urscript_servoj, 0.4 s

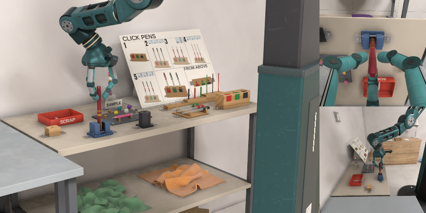R joints -4 37 42 -24 -111 -40, 507 -16 131, 0 0 -100, 76 65 0, 20, tips 0 -18 152, 16 9 152, -16 9 152. Torso joints 827. Base. Camera -514 1266 504, 51 -82 -24, -85 -53 0
servoj([-0.0615, 0.6389, 0.7352, -0.4276, -1.9302, -0.6899])
rq_move(221)
set_thumb([0.000, -0.018, 0.152])
set_index([0.016, 0.009, 0.152])
set_middle([-0.016, 0.009, 0.152])
set_torso([0.827])
set_base([0.000, 0.000, 0.0000])

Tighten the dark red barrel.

servoj([-0.1284, 0.3994, 1.1612, -0.6945, -1.6030, -1.5246])
rq_move(220)
set_middle([-0.015, 0.009, 0.152])
set_base([0.000, 0.000, 0.0002])
